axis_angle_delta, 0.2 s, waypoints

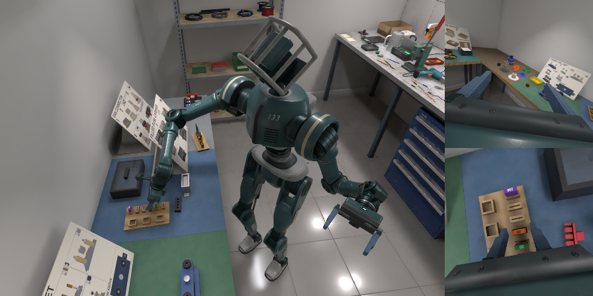R 583 -240 55, 40 -24 -88, -52 -85 0, 46. L 272 482 310, 99 11 -7, 11 -99 5, 110. Base. Camera 799 581 1029, -48 -59 -65, -76 65 -4

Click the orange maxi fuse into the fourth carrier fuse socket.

right position: 0.0 0.0 -0.9; rotation: 0.45 0.89 -0.01 0.2
left position: 0.0 0.0 0.0
base: 0.0 0.0 0.0
